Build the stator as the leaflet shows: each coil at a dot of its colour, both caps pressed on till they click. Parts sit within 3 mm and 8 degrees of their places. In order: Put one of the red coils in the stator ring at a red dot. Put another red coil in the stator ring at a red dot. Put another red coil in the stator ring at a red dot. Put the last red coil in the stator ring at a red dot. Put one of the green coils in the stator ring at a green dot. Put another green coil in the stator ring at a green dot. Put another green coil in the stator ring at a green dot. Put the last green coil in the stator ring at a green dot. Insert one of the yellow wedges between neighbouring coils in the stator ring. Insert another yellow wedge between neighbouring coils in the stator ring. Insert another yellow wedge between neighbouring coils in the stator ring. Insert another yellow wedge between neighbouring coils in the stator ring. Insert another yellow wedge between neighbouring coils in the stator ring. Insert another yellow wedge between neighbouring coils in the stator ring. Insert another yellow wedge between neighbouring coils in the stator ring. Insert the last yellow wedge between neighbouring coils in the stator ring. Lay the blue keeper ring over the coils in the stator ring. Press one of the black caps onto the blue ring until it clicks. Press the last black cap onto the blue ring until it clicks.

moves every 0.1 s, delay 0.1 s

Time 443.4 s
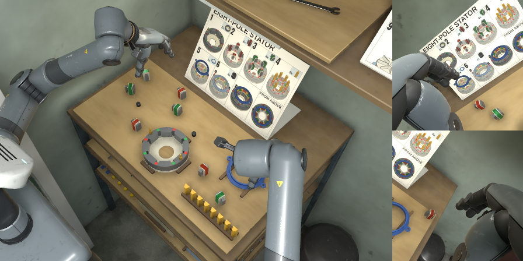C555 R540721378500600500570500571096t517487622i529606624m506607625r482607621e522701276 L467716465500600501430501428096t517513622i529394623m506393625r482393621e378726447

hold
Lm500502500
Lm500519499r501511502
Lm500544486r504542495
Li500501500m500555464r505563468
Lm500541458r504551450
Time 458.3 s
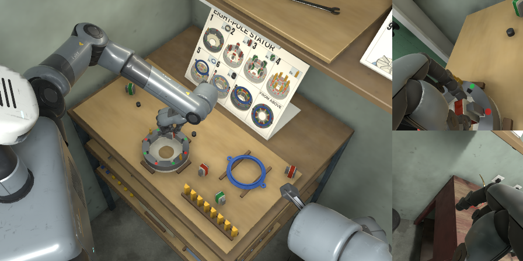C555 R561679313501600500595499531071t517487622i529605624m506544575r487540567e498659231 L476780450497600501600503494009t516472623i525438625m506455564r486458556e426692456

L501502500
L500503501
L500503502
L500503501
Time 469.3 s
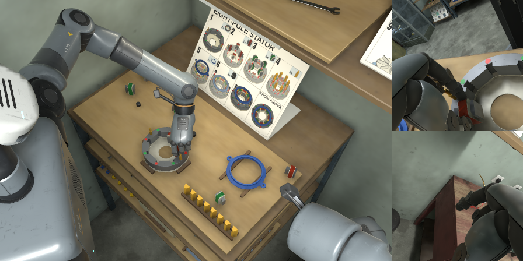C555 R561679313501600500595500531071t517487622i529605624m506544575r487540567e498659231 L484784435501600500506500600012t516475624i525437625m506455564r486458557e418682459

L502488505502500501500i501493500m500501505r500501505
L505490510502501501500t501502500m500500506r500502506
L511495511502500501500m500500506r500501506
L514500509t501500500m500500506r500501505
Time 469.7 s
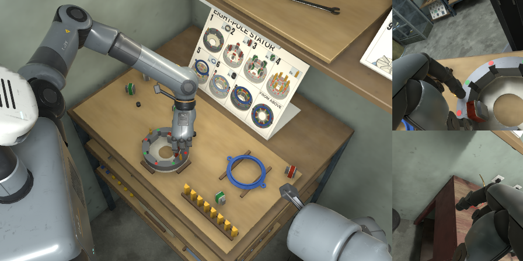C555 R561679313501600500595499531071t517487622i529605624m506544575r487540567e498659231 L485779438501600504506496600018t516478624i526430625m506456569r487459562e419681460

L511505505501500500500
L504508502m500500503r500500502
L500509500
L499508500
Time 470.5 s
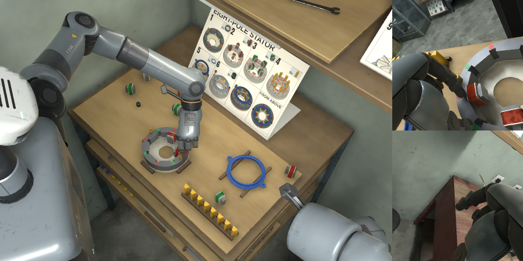C555 R561679313501600500595499531071t517487622i529605624m506544575r487540567e498659231 L489784440500600505506495600018t517478624i526430625m506456575r487460566e422685458

hold
hold
L500493501t500505500i501494500e500493501
L500486501t500511500i501486500e498489502
L500482501t500511500i501488500e496487503
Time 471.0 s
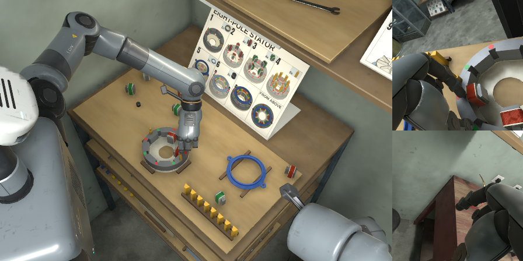C555 R561679313501600500595500531071t517487622i529605624m506544575r487540567e498659231 L489783440500600505506495600019t517478624i526429625m506456575r487460566e422684459

L499483499t500507500i501494500
L500488500
Li500501500
L500500500
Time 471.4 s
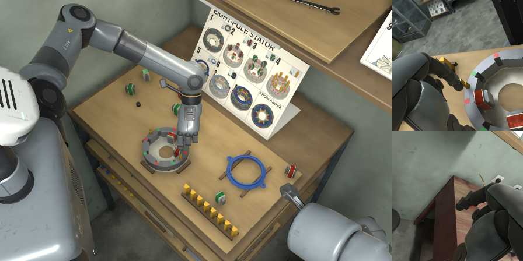C555 R561679313501600500595499531071t517487622i529605624m506544575r487540567e498660231 L489777440501600505506495600035t517489624i527418625m506456575r487460566e420680460

hold
hold
Le504495500
Le508490500
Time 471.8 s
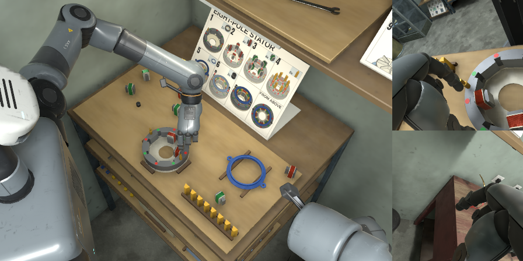C555 R561679313501600500595500531071t517487622i529605624m506544575r487540567e498659231 L489777440500600505506495600035t517489624i527418625m506456575r487460566e421679460

Le509488500
Le508487500
hold
hold
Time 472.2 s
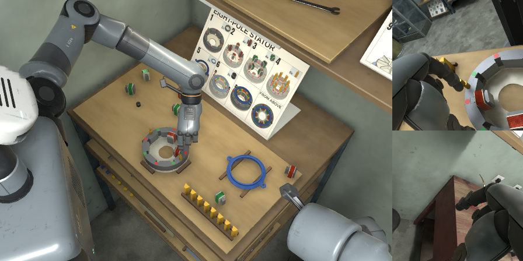C555 R561679313501600500595500531071t517487622i529605624m506544575r487540567e498659231 L489777440501600505506495600035t517489624i527418625m506456575r487460566e424675460

hold
L505488499500497500500
L513479497501493499500e499487501
L530484493503485497500
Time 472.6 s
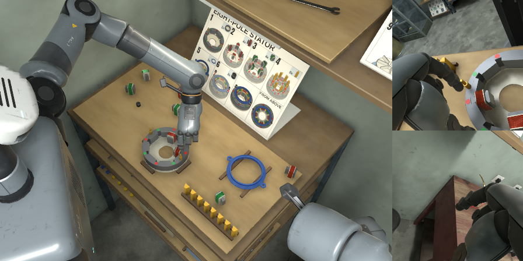C555 R561679313501600500595500531071t517487622i529605624m506544575r487540567e498659231 L490775440500600505504495600035t517489624i527418625m506456575r487460566e424674460

L547496489504477496500
L556502487504472495500
L559504487505470494500
L559506487505469493500e530502492
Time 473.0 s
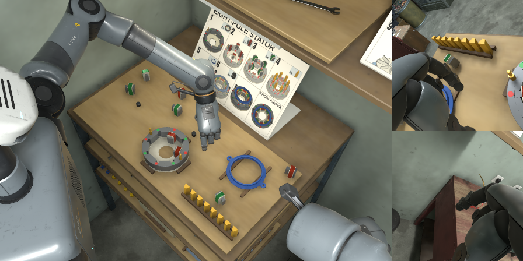C555 R561679313501600500595499531071t517487622i529605624m506544575r487540567e498659231 L511772435504599512467490594035t517489624i527418625m506456575r487460566e432674458

L558505486504470492500
L553504487504474491500
L548504488503476491500
L547504487502477491500
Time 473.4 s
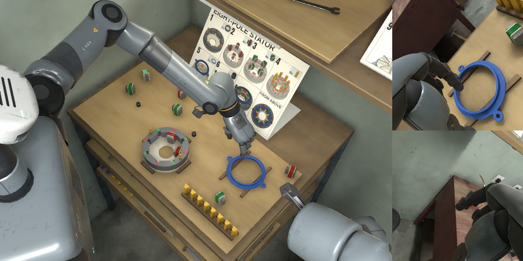C555 R561679313501600500595500531071t517487622i529605624m506544575r487540567e498659231 L535774430507598520431490571035t517489624i527418625m506456575r487460566e445675453

L548505487502477491500
L549505488503476490500
L550506489503475489500
L548508490502476490500
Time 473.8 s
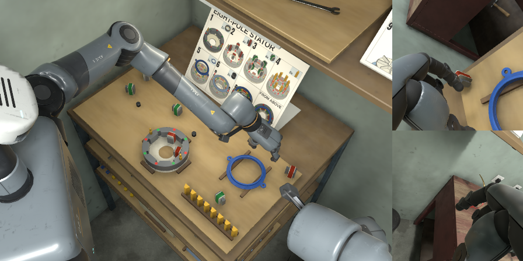C555 R561679314501600500595499531071t517487622i529605624m506544575r487540567e498659231 L556775425511596526409498543035t517489624i527418625m506456575r487460566e453693444

L537514491502481492500
L524518494502487494500
L511513498501494496500
L502505500
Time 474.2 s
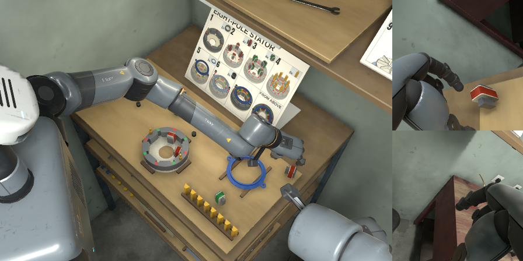C555 R561679313500600500595500531071t517487622i529605624m506544575r487540567e498659231 L571781422513594531402507519035t517489624i527418625m506456575r487460566e459705432

hold
hold
L505504492t500498500i500503500
L510508485t500496500i500505500
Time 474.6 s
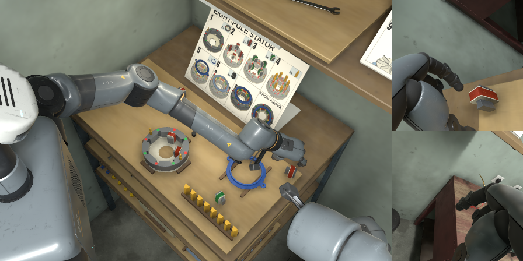C555 R561679314501600500595499531071t517487622i529605624m506544575r487540567e498659231 L571781422514594531402508519035t517489624i527418625m506456575r487460566e459706432

L508512488t500496500i500505500
L503514496t500496500i500505500
L499511500t500497500i500505500
L499506501t500496500i500505500
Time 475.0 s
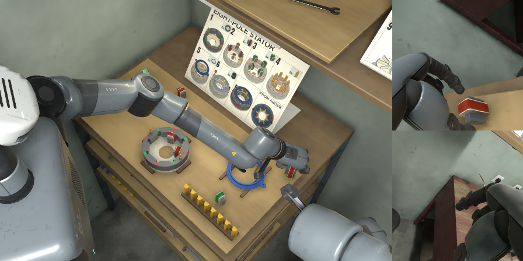C555 R561679313500600500595500531071t517487622i529605624m506544575r487540567e498659231 L574787418514594531402508519028t517485624i526425625m506456575r487460566e462709425

L499503502t500496500i500505500
Lt500496500i500505500
Lt500496500i500505500
L500500499t500495500i500506500
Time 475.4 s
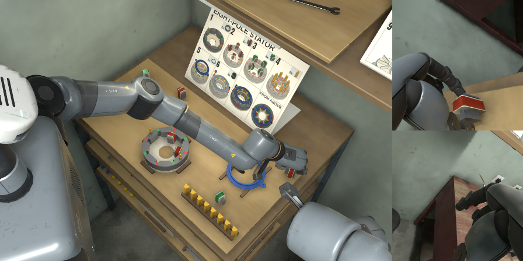C555 R561679314501600500595499531071t517487622i529605624m506544575r487540567e498659231 L573788418514594531402508519021t517481624i526430625m506456575r487460566e462710425

Lt500495500i500501500
Lt500497499i500504499
Lt501490498i499512497m500500498r500500498
Lt502484496i499519494m500500497r500500497
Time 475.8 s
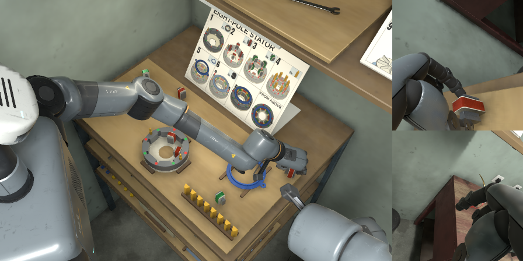C555 R561679313501600500595500531071t517487622i529605624m506544575r487540567e498659231 L574788418514594531402508519018t517478624i525432625m506456575r487460566e462710425

L500497500t502482496i499519494m500500497
L499494500500499500500t502480495i498519493m500500497r500500497
L493486501499496499500m500500497r500500497
L484480502498493500500t504481495m500500497e486493523
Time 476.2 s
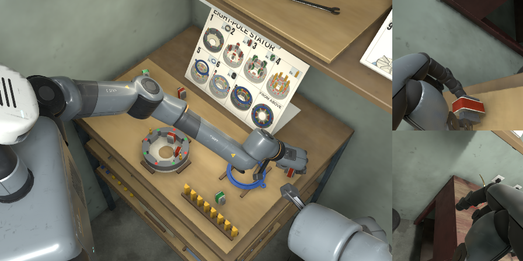C555 R561679313500600500595500531071t517487622i529605624m506544575r487540567e498659231 L573786418514594531402508518016t515477623i525434625m506456571r487460563e460709427

L468481504497487500500m500500497r500500497e476496528
L453485506496480500500e466502528
L444488507496476500500m500500497r500499497e461505525
L441488507496474501500e462505521
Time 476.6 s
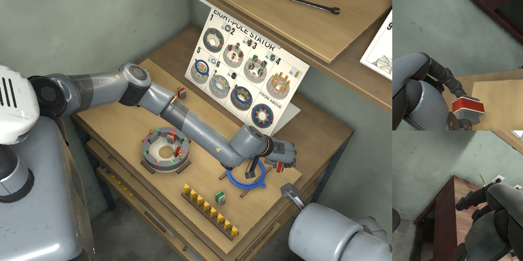C555 R561679313500600500595500531071t517487622i529605624m506544575r487540567e498659231 L560780419509595529400509499016t515477623i525434625m506456568r487460560e451709437

L441489507496473502500m500500497r500499498e465504517
L441490506497473502500e467503513
L441490506499474502500e469503510
L441490507500474503500t505481496m500499499r500498499e471503507
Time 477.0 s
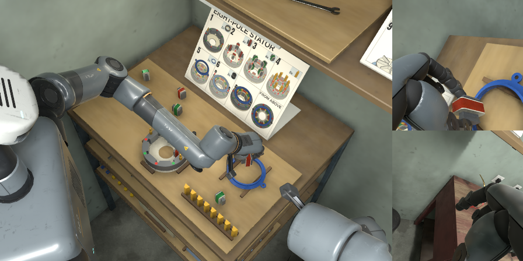C555 R561679313500600500595500531071t517487622i529605624m506544575r487540567e498659231 L531774423497597524411508456016t515477623i525434625m506456564r487459557e432711446

L440490507500473503500e472503505
L441490507500473503500e473503504
L441490507501473504500e474504502
L441491507502473505500e474504500
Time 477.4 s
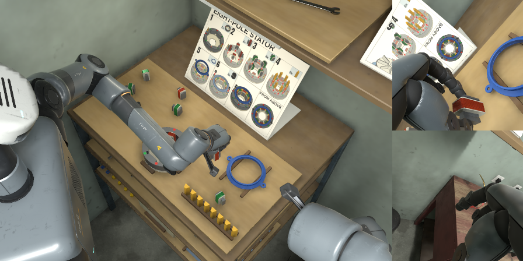C555 R561679313500600500595500531071t517487622i529605624m506544575r487540567e498659231 L505770426486597519434505425016t516478624i525434625m506455563r486457556e419712448

L440494507503474505500e474504498
L441498507504474505500e475502499
L447506505504476504500e493482511
L455513504503480504500e509466520
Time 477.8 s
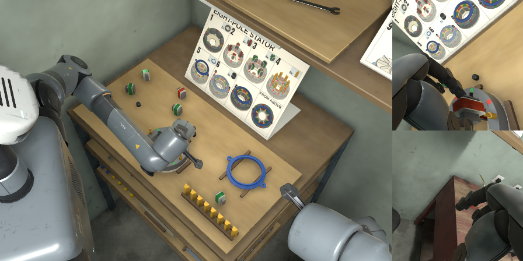C555 R561679313500600500595500531071t517487622i529605624m506544575r487540567e498659231 L479768428475596515467506406017t516478624i525434625m506455563r486457556e410709450

L468519505503486504500e509479512
L482520504502491503500e502499501
L492513501e500504498
hold
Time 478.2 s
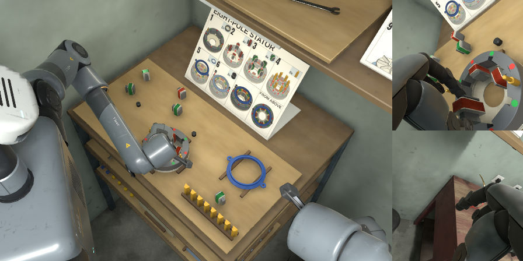C555 R561679313501600500595500531071t517487622i529605624m506544575r487540567e498659231 L468775430469594513484509402017t516478624i525434625m506455563r486457556e411705453

L499500499
hold
L500501500
L502504500500499500500
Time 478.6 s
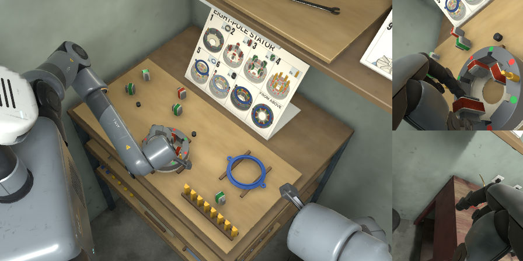C555 R561679313501600500595499531071t517487622i529605624m506544575r487540567e498659231 L467776429469594513485509402017t516478624i525434625m506455563r486457556e411705452

L502506499
L502506500497499501500
L501506501494500502500
L500506502492500503500
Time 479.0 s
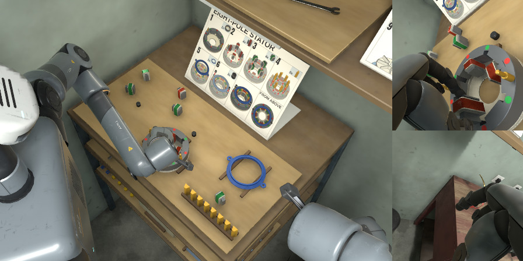C555 R561679313501600500595500531071t517487622i529605624m506544575r487540567e498659231 L468779429467594510486505401017t516478624i525434625m506455563r486457556e412706452

L500504502491500503500
L500503501494500502500
L500502500
L500502499
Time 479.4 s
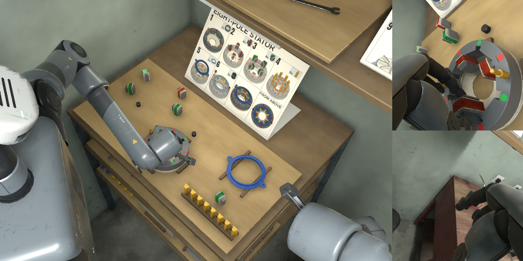C555 R561679314501600500595500531071t517487622i529605624m506544575r487540567e498659231 L468781430464593501486495401016t517477624i525434625m506455563r486457556e411704453

hold
hold
L499500500
L499500499502500499500
